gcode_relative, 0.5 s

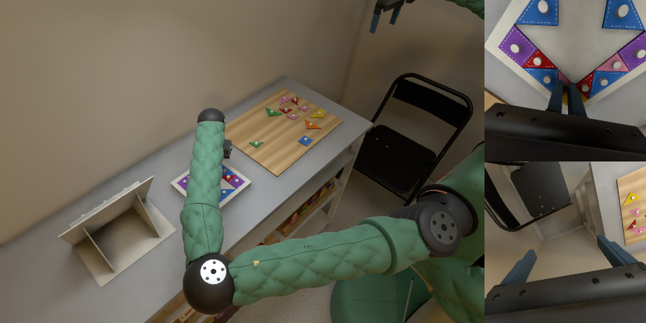R 698 -324 307, 0 0 -100, 0 100 0, 110. L 673 489 36, 0 0 -100, 71 70 0, 10. Camera 5 847 912, 54 -38 -75, -58 -81 -1

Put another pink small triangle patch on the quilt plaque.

T2 G91 G1 X-0.5 Y-0.3 Z7.1 A0.0 B0.0 C0.0 S25.5
